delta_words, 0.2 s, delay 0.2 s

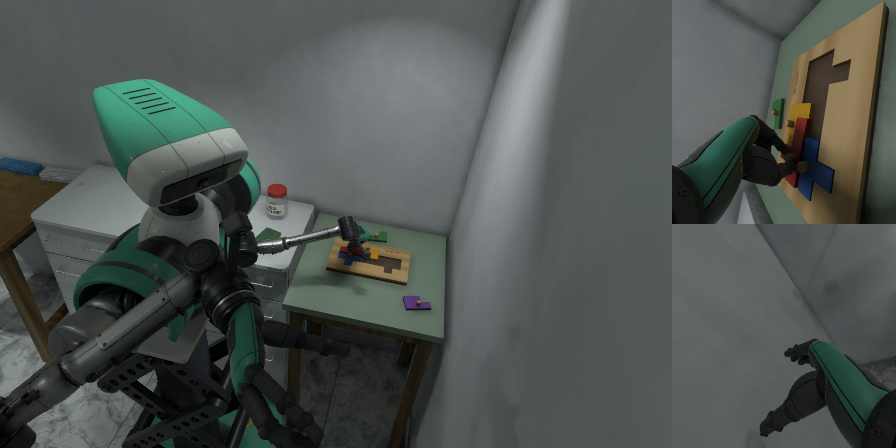R 27 446 291, 93 23 -28, -27 -8 -96, 96, tips 15 -12 123, 21 106 124, 4 106 125, -13 107 122, -28 104 102. L 145 1052 1252, -27 90 35, -77 2 -64, 1, tips 15 -36 124, 16 -60 125, 6 -45 63, -10 -43 56, -22 -42 50. Base. Camera 1097, 5 61 79, 100 -8 0

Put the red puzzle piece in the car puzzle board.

R right 0 L left 1 down 7 away 2 tipnear 1 tipright 2 close 1t501489496i502512496m500500500r500501501l500500500 B500500500
